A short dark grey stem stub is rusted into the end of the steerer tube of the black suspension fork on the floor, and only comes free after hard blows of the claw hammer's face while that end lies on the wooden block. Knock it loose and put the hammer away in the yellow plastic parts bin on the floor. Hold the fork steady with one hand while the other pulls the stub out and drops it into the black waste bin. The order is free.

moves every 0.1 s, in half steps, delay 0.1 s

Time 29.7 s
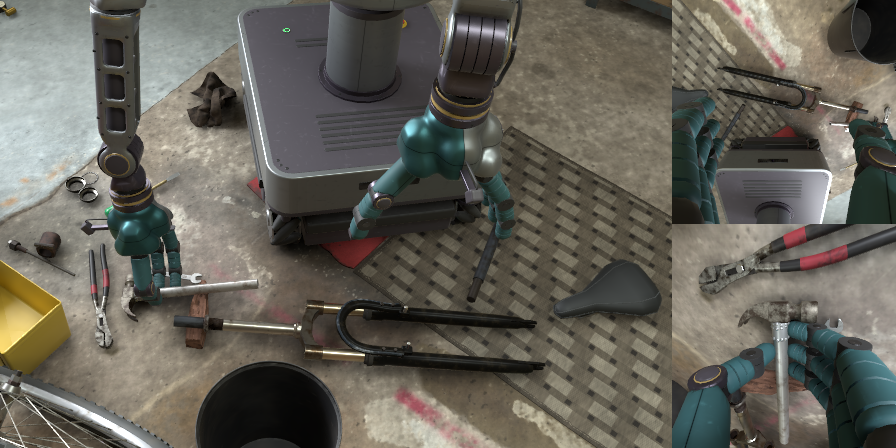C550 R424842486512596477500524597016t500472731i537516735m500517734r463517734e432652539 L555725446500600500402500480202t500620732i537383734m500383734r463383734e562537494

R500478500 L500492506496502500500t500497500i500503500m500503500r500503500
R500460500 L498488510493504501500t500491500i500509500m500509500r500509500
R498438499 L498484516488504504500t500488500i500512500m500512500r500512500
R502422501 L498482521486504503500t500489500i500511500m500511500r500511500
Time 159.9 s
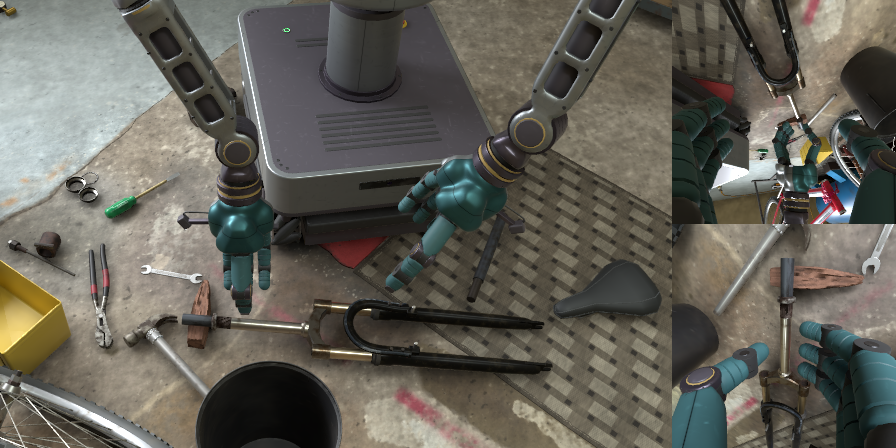C550 R476816469504596474498526596047t500461732i537536734m500536735r463536734e427634519 L555769466454589499470484406176t500603732i537399735m500399734r463399735e618586497

L512502492514470502500
L511500494513474501500
L511500494511480500500
L509498495508484501500
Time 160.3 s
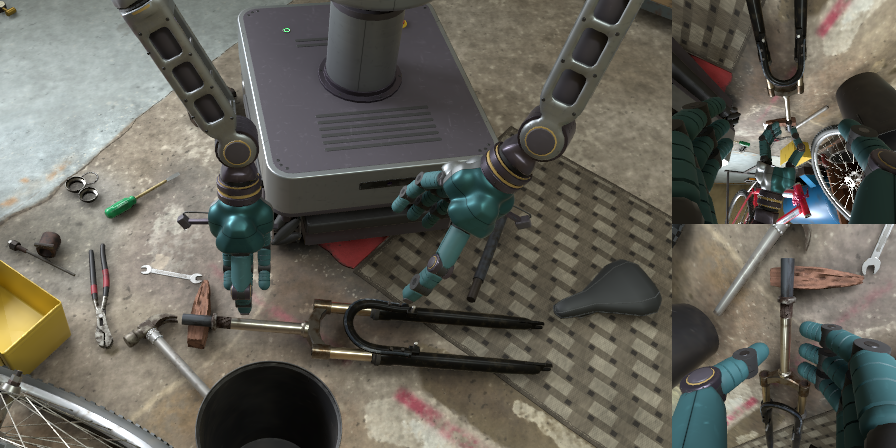C550 R476816469504596474498526596047t500461732i537536734m500536735r463536734e427634519 L558770465453588499492495400176t500603732i537399735m500399734r463399735e616587497

L505498498506488500500
hold
L502496501500498500500
hold
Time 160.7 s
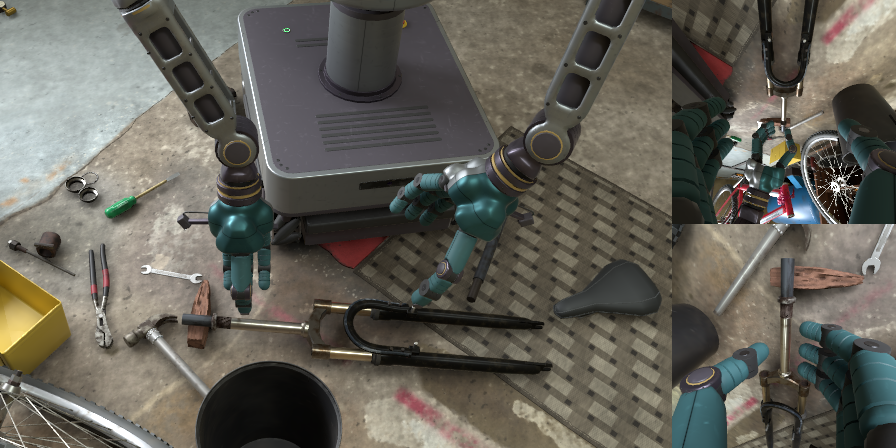C550 R476816469504596474498526596047t500461732i537536734m500536735r463536734e427634519 L559770464452588500501500400176t500603732i537399735m500399734r463399735e615587497

hold
L499498502
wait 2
L501498503
R499498502
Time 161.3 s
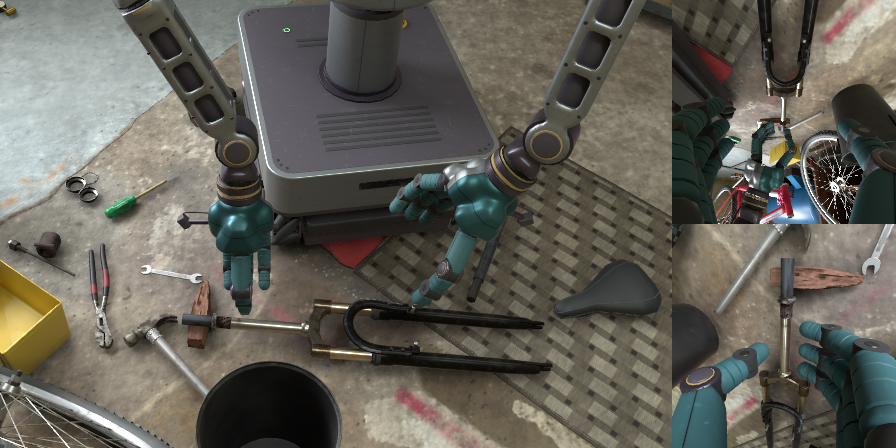C550 R476816469504596474498526596047t500461732i537536734m500536735r463536734e427634519 L559770464452588500501500400176t500603732i537399735m500399734r463399735e615587497

hold
hold
hold
R501514498t500501500
R502536494t500504499i500499500m500498500r500499500
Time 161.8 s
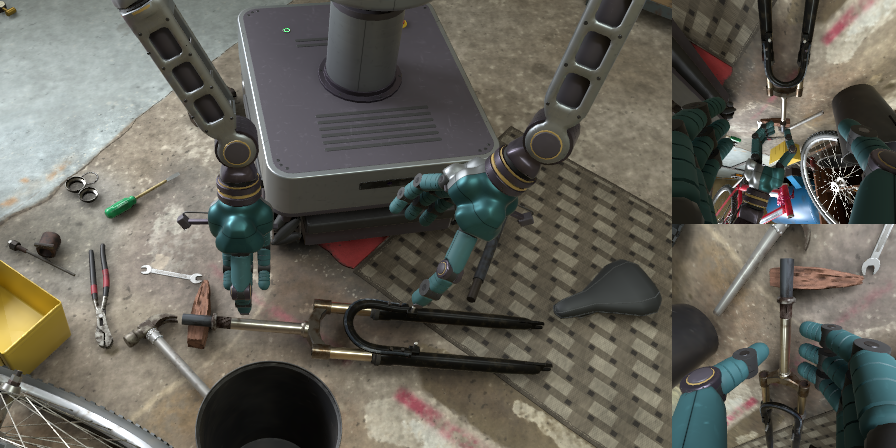C550 R476816469504596474498526596047t500461732i537536734m500536735r463536734e427634519 L559770465452588500501500400176t500603732i537399735m500399734r463399735e615587497

R505556493t500502500i500498500r500498500
R504562491t500503499i500499500r500499500
R504558491t500501500i500499500r500499500
R503550493499502502500
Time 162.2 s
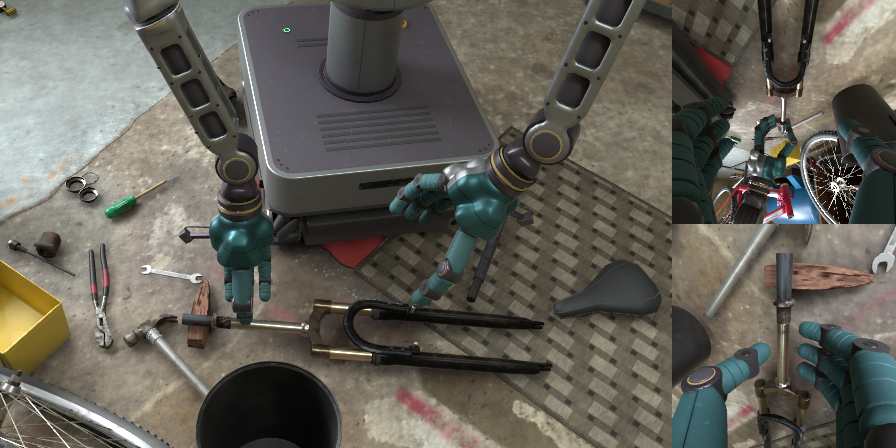C550 R476827467505596474498526597043t500463732i537534734m500534735r463534734e436642520 L559770465452588499501500400176t500603732i537399735m500399734r463399735e615587497

R503538493
R502528494e559522492
R499514497e543510490
Rt500499500
